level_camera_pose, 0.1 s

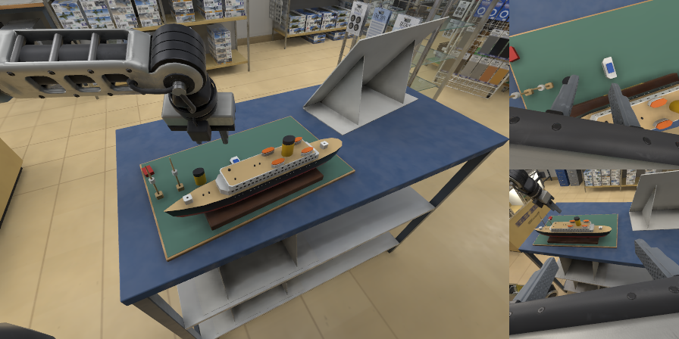R 382 115 139, -59 40 70, 74 -8 67, 110. L -89 294 375, 1 90 44, 100 -1 0, 44. Base. Head 13 46. Camera 446, 0 72 69, 100 0 0
R596529285441540570574492567110 L478573344501590544600499500044 B500500500 E500500

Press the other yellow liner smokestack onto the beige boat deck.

R595529285 L473577344493590544599500515044
